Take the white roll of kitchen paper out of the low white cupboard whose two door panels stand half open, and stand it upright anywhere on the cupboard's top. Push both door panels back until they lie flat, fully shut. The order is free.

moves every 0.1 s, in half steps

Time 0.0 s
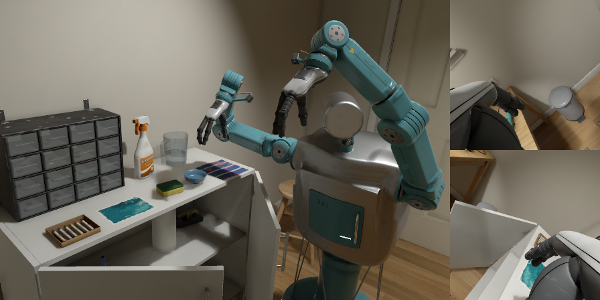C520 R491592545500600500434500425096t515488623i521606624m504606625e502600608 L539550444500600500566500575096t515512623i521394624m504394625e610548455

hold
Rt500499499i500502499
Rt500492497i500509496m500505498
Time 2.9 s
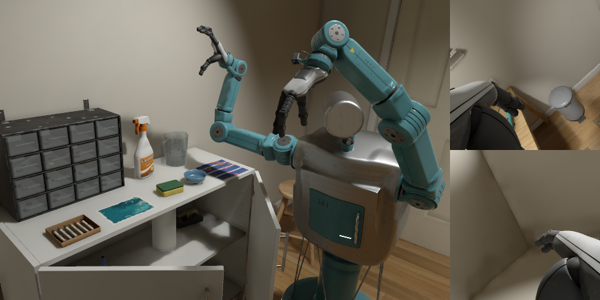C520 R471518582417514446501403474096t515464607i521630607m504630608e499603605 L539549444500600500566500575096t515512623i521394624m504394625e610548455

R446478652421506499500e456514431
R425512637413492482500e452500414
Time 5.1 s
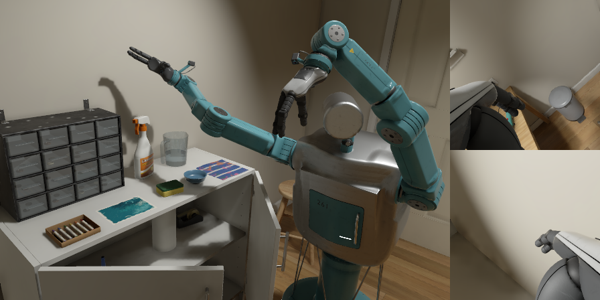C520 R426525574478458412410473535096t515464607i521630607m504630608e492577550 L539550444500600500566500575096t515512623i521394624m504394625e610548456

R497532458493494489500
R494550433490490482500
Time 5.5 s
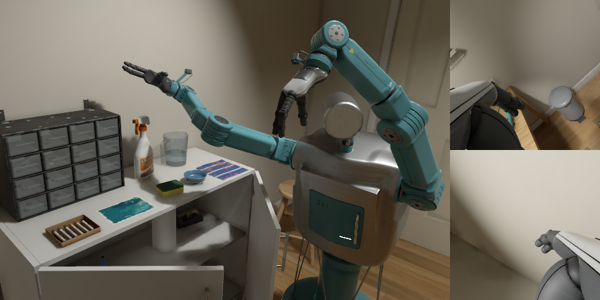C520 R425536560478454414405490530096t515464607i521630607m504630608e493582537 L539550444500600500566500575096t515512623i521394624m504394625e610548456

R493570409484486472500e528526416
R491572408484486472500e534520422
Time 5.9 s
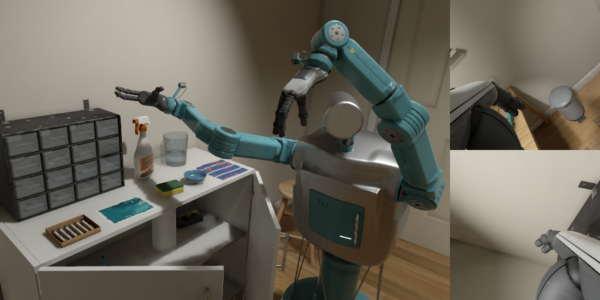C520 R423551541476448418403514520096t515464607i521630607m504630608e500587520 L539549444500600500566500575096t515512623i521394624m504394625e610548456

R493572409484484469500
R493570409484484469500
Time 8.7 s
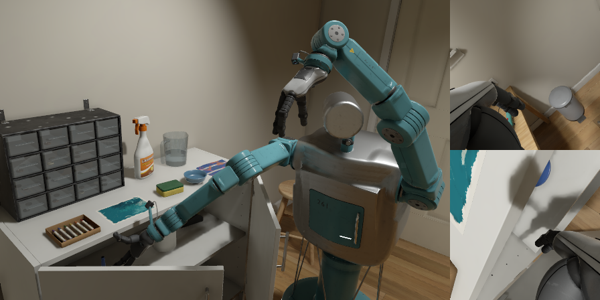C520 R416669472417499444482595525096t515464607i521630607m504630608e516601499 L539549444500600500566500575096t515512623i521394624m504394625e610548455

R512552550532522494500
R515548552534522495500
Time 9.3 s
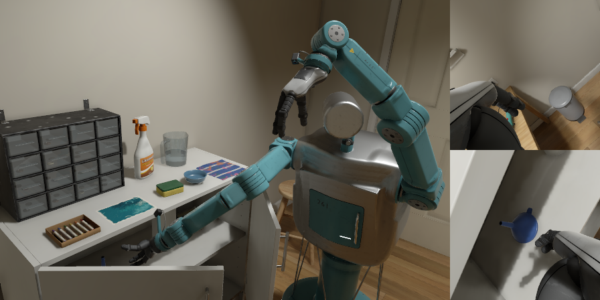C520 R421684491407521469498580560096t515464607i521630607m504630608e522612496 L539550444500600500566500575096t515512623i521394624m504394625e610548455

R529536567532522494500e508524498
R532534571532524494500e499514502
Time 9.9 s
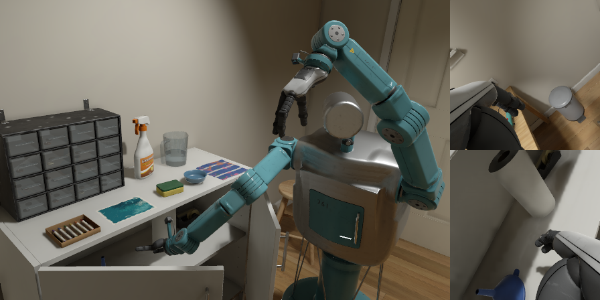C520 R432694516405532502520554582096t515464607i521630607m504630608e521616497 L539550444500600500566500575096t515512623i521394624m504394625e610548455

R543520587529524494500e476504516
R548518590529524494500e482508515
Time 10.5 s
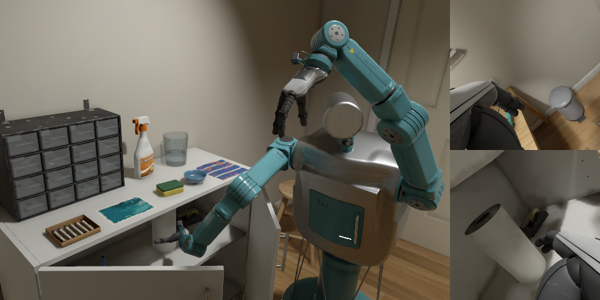C520 R446699545412532534543526587096t515464607i521630607m504630608e517622500 L539550444500600500566500575096t515512623i521394624m504394625e610548456

R550512594529524494500
R550512591529522494500
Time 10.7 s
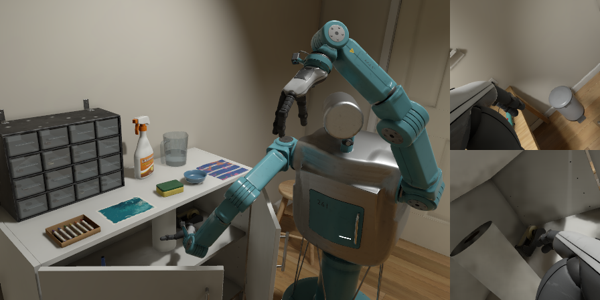C520 R453700557417529547552513584096t515464607i521630607m504630608e517626502 L539549444500600500566500575096t515512623i521394624m504394625e610548456

R545512587526522495500
R535510569521518496500
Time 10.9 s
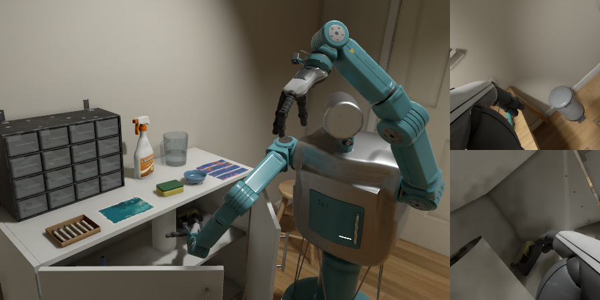C520 R458701567421526556559504581096t515464607i521630607m504630608e516631504 L539549444500600500566500575096t515512623i521394624m504394625e610548456

R524506545514512497500e490522520
R512504522e493508512
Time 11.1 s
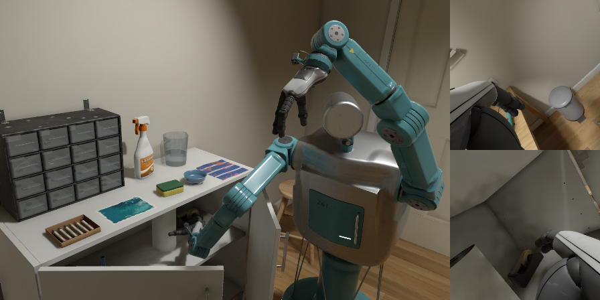C520 R460702571423524559561500579096t515464607i521630607m504630608e515633506 L539549444500600500566500575096t515512623i521394624m504394625e610548456

R505502508503502499500
hold
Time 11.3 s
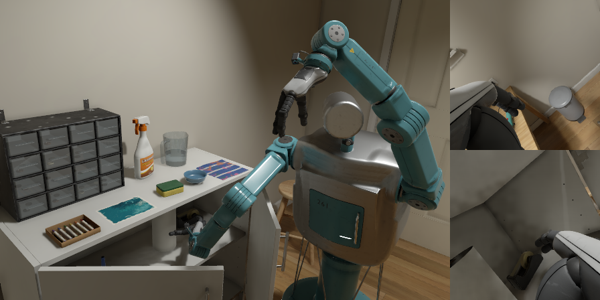C520 R460702571423524560561500579096t515464607i521630607m504630608e515634507 L539549444500600500566500575096t515512623i521394624m504394625e610548455

R500500500
hold
R491502506t500505505i500495505m500495505
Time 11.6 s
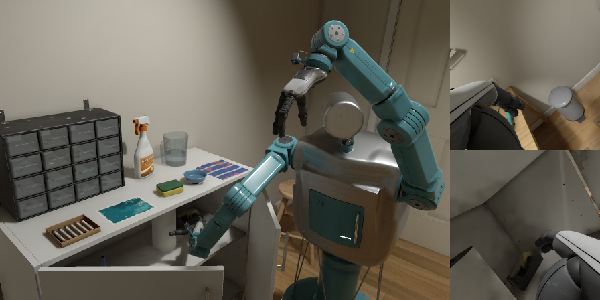C520 R460702571423524560561500579096t515464607i521630607m504630608e515634507 L539550444500600500566500575096t515512623i521394624m504394625e610548455

R475504522499498502500
R461508537501498503500i500494504m500495504e488526528
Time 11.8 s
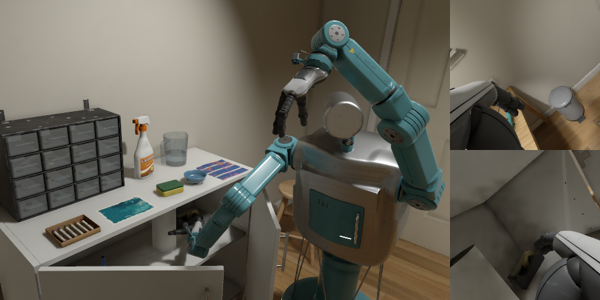C520 R458703573423524559561500579096t515467610i521626611m504627612e514635509 L539550444500600500566500575096t515512623i521394624m504394625e610548455

R452510543502498501500t500502502i500498501m500499500e491538534
R449512544502498501500t500503501i500496502m500498500e488540539
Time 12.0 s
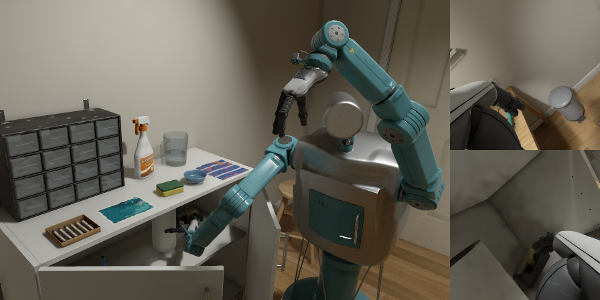C520 R453704578423523559561500579096t515469612i521624612m504625613e512639513 L539549444500600500566500575096t515512623i521394624m504394625e610548455

R448512546502496501500t500499499i500500501m500498502e487538544
R447512548t500501500i500499500m500500501e484536549
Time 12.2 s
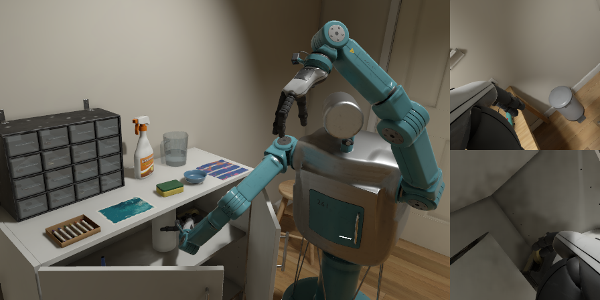C520 R449704581422522559560500580096t515470612i521622613m504625612e511643517 L539550444500600500566500575096t515512623i521394624m504394625e610548455

R448510546501496503500t500507504i500495502m500497501e480530556
R454510540t500501501i500499500m500499500e480524556
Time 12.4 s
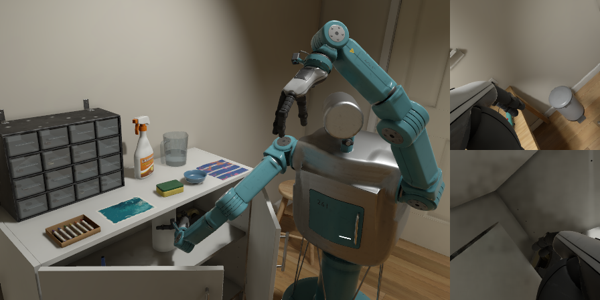C520 R442706587421521558559500580096t515471613i521621613m504624614e509647523 L539550444500600500566500575096t515512623i521394624m504394625e610548456

R467508531t500503502i500497502m500498501e486518545
R480504518500498500500t500507504i500495503m500497502e495512527
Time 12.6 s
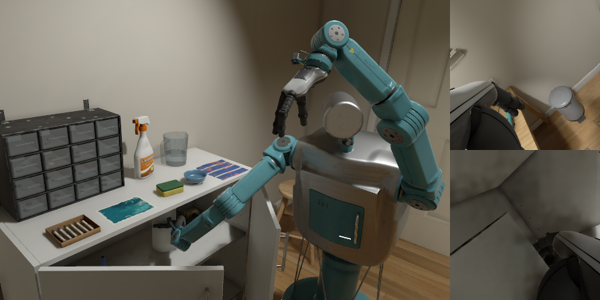C520 R438707591421521558559500581096t515473614i521620614m504623614e507649529 L539549444500600500566500575096t515512623i521394624m504394625e610548456

Rt500497498i500503499m500501500
hold
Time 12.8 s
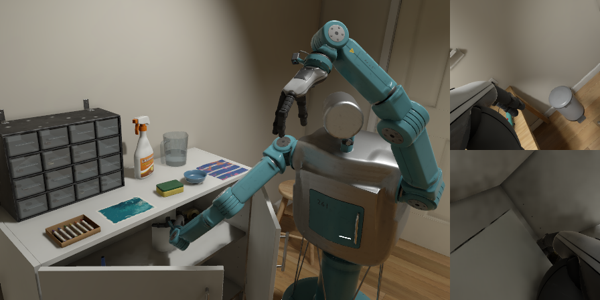C520 R437707591421521557558500581096t515476616i521618615m504621615e507649530 L539549444500600500566500575096t515512623i521394624m504394625e610548456

Rt500493496
Rt500498499m500501500
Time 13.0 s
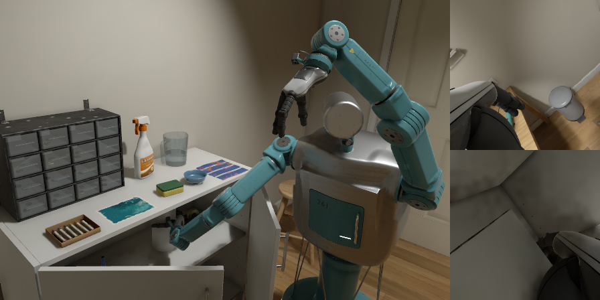C520 R437707592421521557558500581096t515470612i521623613m504623614e507649530 L539550444500600500566500575096t515512623i521394624m504394625e610548455

R500500500t500501501i500498502m500498502
Rt500505503i500495504m500495504
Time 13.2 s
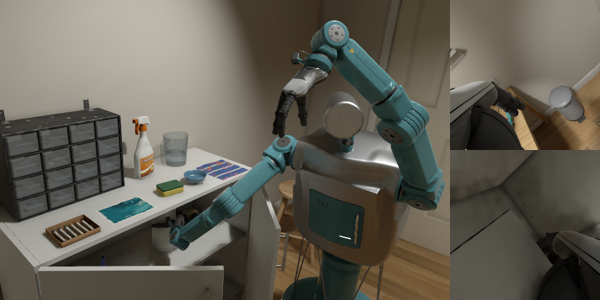C520 R437707592421521557558500581096t515470613i521623613m504623615e507649530 L539550444500600500566500575096t515512623i521394624m504394625e610548455

Rt500505503i500494504m500495504
Ri500494504m500495503
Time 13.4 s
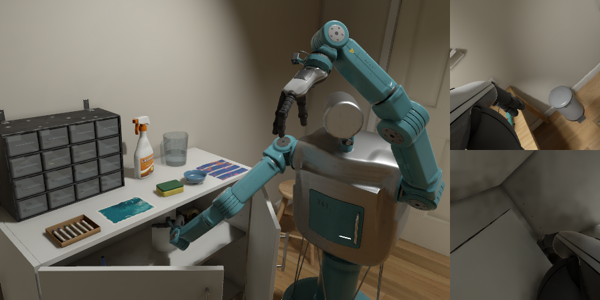C520 R437707592421521557558500581096t515472614i521620616m504620617e507649530 L539550444500600500566500575096t515512623i521394624m504394625e610548455

Ri500494503m500495503
Rt500502501i500495503m500495503
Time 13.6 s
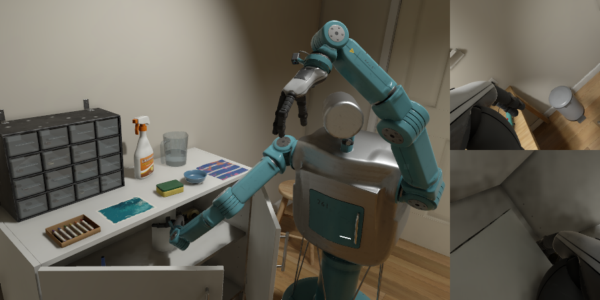C520 R437707592421521557558500581096t515475616i521615618m504617619e507649530 L539550444500600500566500575096t515512623i521394624m504394625e610548455

Rt500502501i500496503m500495503
Rt500504502i500497502m500495503
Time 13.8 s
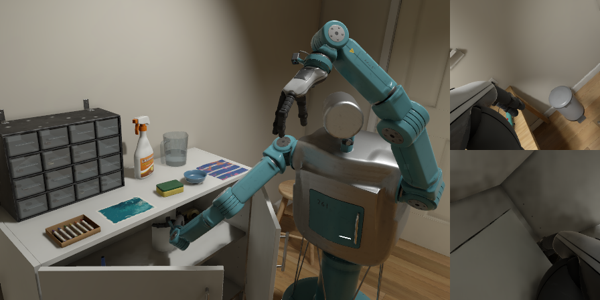C520 R437707592421521557558500581096t515477617i521613620m504613621e507649530 L539550444500600500566500575096t515512623i521394624m504394625e610548455

Rt500504503i500495503m500496503
Rt500504503i500494503m500496503
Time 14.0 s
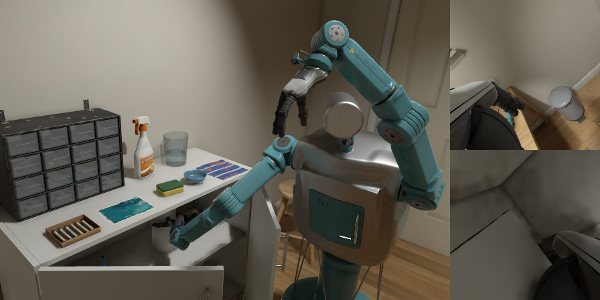C520 R437707592421521557558500581096t515479618i521610622m504611623e507649530 L539550444500600500566500575096t515512623i521394624m504394625e610548455

Rt500503502m500495502
Rt500501500i500500499m500494501
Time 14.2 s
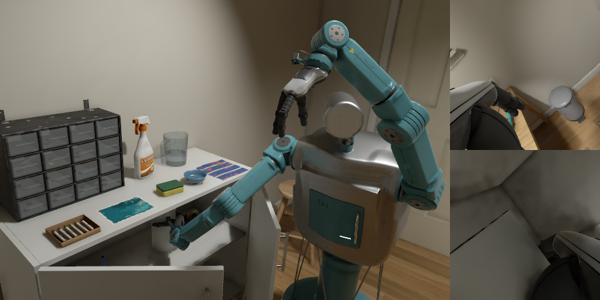C520 R437707592421521557558500581096t515480619i521608623m504608625e507649530 L539550444500600500566500575096t515512623i521394624m504394625e610548455

Rt500501500i500501499m500495500
Rm500495500
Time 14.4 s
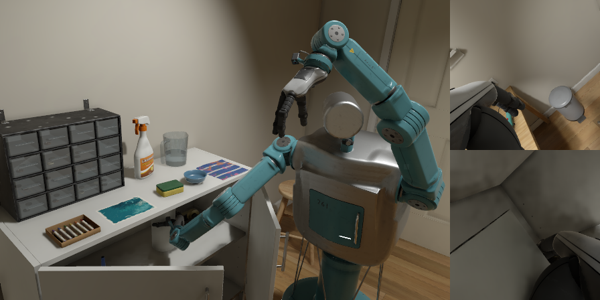C520 R437707592421521557558500581096t515481619i521608623m504605625e507649530 L539550444500600500566500575096t515512623i521394624m504394625e610548455

Ri500502499m500494500
Rt500508503i500497501m500497501
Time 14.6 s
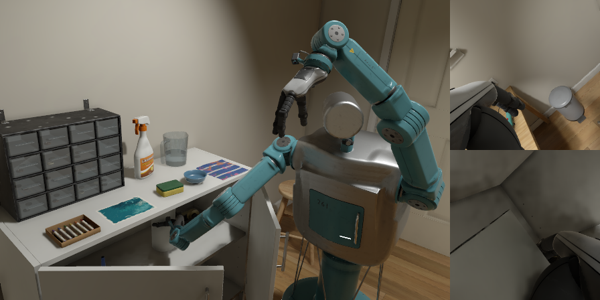C520 R437707592421521557558500581096t515481619i521609622m504602625e507649530 L539550444500600500566500575096t515512623i521394624m504394625e610548455

Rt500517505i500491503m500495501
Rt500525505i500486504m500492501
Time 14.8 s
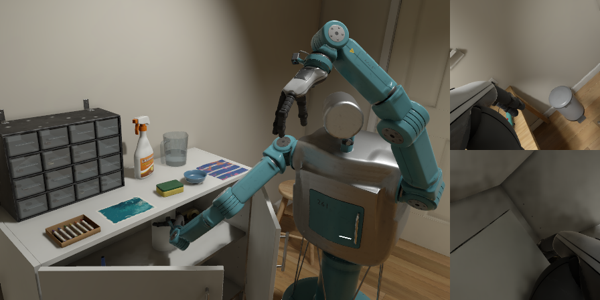C520 R437707592421521557558500581096t515486621i521606623m504604625e507649530 L539550444500600500566500575096t515512623i521394624m504394625e610548455

Rt500521504m500488501
Rt500519503i500487503m500486500
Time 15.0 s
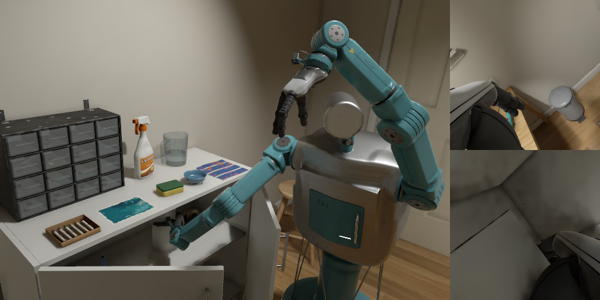C520 R437707592421521557558500581096t515490622i521605623m504603625e507649530 L539550444500600500566500575096t515512623i521394624m504394625e610548455

Ri500487503m500486501
hold
hold
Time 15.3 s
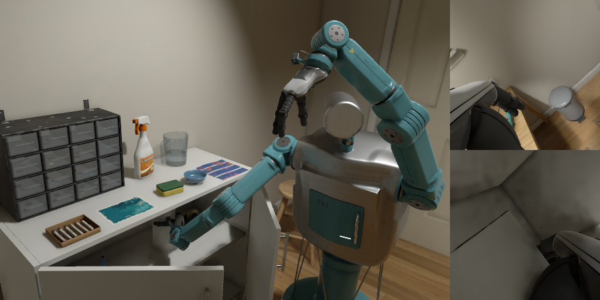C520 R437707592421521557558500581094t515491623i521601624m504600626e507649530 L539550444500600500566500575096t515512623i521394624m504394625e610548455

hold
Rt500520505i499488504m500486500
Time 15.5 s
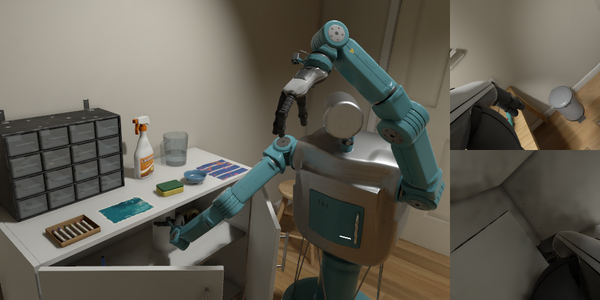C520 R437707592421521557558500581093t515492623i521600625m504599626e507649530 L539550444500600500566500575096t515512623i521394624m504394625e610548455

hold
hold
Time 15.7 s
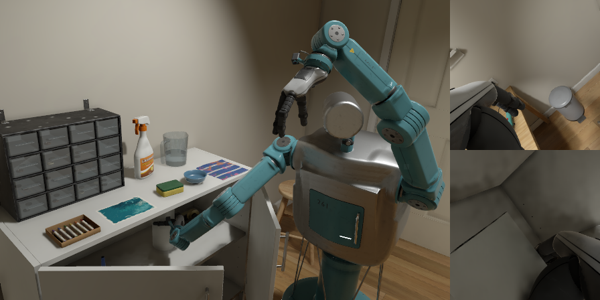C520 R437707592421521557558500581095t515489623i521601626m504597626e507649530 L539549444500600500566500575096t515512623i521394624m504394625e610548455

R504484498500502500500t499522504m500490499
R510466492500506500500
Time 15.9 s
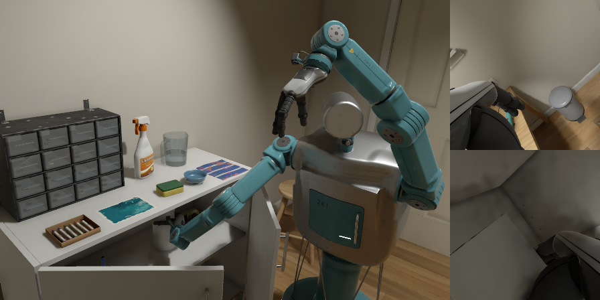C520 R437706591421521557559500581093t515490624i521600626m504596626e507648529 L539550444500600500566500575096t515512623i521394624m504394625e610548455

R529464476500516500500
R551478459500524500500
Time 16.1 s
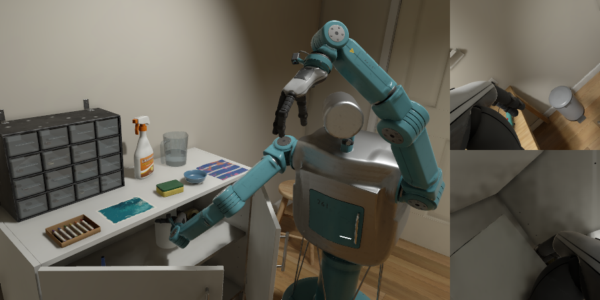C520 R440702590424521561563500578092t513490624i521600626m503595626e507645524 L539549444500600500566500575096t515512623i521394624m504394625e610548456

R566488446500532500500t502521504
R573490442500538500500e516490470
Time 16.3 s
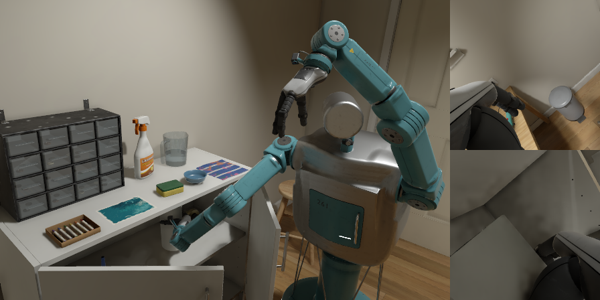C520 R449700583433521571573500568092t513490624i521599626m503595626e508642520 L539550444500600500566500575096t515512623i521394624m504394625e610548456

R577490439500540500500e517498475
R577492439500542500500e517500480
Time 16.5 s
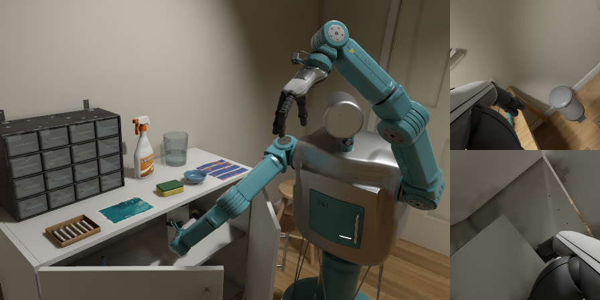C520 R458699577444521580582500557091t513491624i521599626m503595626e510641517 L539549444500600500566500575096t515512623i521394624m504394625e610548455

R574492440500542500500e512502484
R574494440502540501500t503520503m501493500e513504487
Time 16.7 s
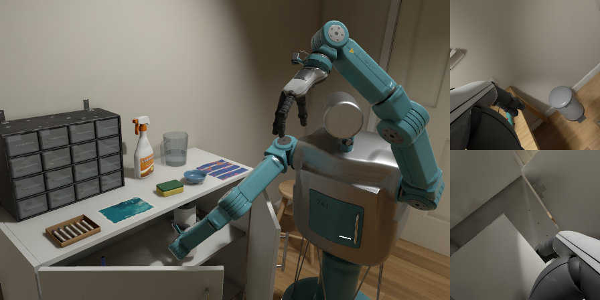C520 R466699571457521588590500544091t514491624i521599626m503595626e512641515 L538550444500600500566500575096t515512623i521394624m504394625e610548455

R574492440502540501500e510500492
R575492443500542500500
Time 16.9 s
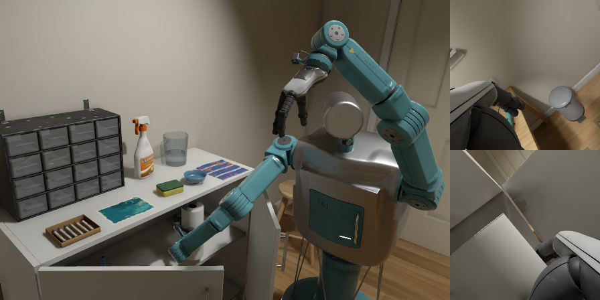C520 R472698567466521592594500535090t514491624i521599626m504595626e513641514 L539549444500600500566500575096t515512623i521394624m504394625e610548456

R575492443500542500500
R576492441500540500500
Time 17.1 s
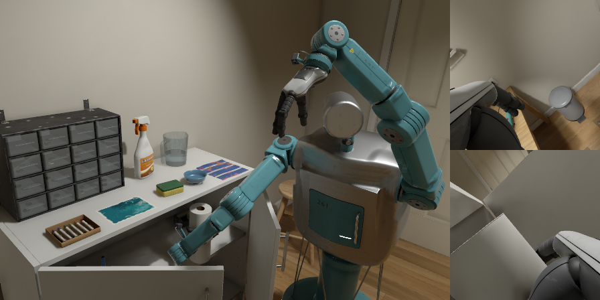C520 R481697561480521596598500520091t515491624i521599626m504595626e513640513 L539550444500600500566500575096t515512623i521394624m504394625e610548455

R577484444500540500500
R578472449500542500500e492456479
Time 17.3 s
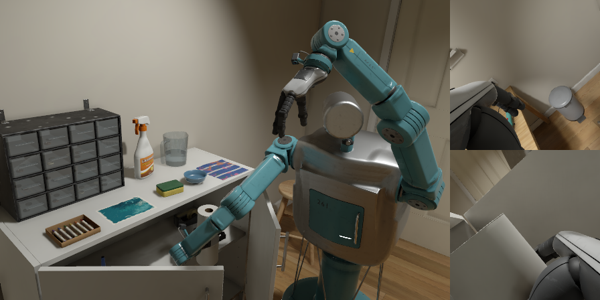C520 R491695554497521598600500503091t515491624i521599626m504595626e514638511 L539550444500600500566500575096t515512623i521394624m504394625e610548455

R575450462500540500500e481422474
R570426475500536500500e484400469
